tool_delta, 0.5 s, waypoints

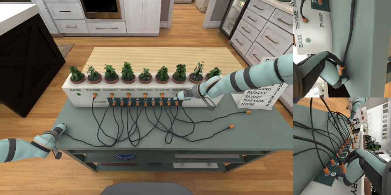R 174 518 432, 0 88 47, -100 0 0, 2, tips 15 29 90, 15 49 91, 5 37 53. L -462 630 302, -60 76 23, -34 1 -94, 1, tips 16 -30 89, 16 -50 91, 5 -38 53. Base. Head 0 45. Camera 1412, 0 76 65, 100 0 0

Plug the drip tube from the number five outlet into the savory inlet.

R498501502500501499498t502517490i504484489m500500500 L502501503500500500499t502486492i502515492m500500500 B500500500
